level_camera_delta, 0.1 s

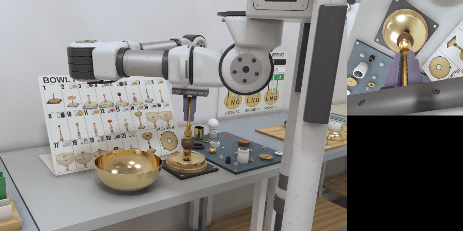R 60 262 1074, 0 100 0, -98 0 19, 9. Base. Camera 425, 1 23 97, 100 -4 0

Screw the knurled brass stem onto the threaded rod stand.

R500500502500551500515 B500500500
